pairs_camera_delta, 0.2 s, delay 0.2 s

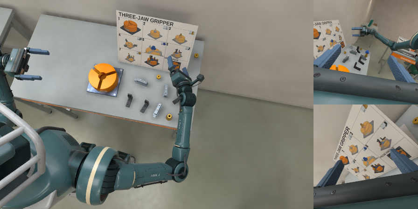R 101 -195 940, -15 -83 53, 67 31 67, 110. L -470 -163 790, 100 7 5, -5 93 -37, 110. Base. Camera 1079, -1 -26 -97

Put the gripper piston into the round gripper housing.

R: position x=+30 y=+24 z=+47 rotation rx=-12.3 ry=+23.6 rz=-9.4 | L: position x=+0 y=+0 z=+0 | base forward=+0 left=+0 turn_left=+0.0
